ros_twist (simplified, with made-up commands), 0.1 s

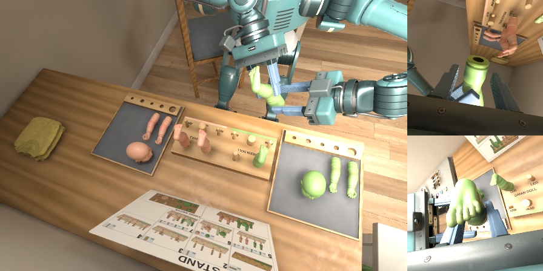R 463 72 333, 55 46 -70, -5 -81 -58, 33. L 461 108 314, -13 -84 -53, 99 -10 -10, 53. Base. Camera 803 59 755, -39 -21 -90, -32 95 -8

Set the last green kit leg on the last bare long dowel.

right_twist: {linear: {x: 0.042, y: -0.029, z: -0.070}, angular: {x: -0.12, y: 0.00, z: 0.00}}
right_gripper: {position: 0.000}
left_twist: {linear: {x: 0.022, y: 0.142, z: 0.085}, angular: {x: 0.05, y: -0.07, z: -0.08}}
left_gripper: {position: 0.053}
cmd_vel: {linear: {x: 0.000, y: 0.000}, angular: {z: 0.00}}
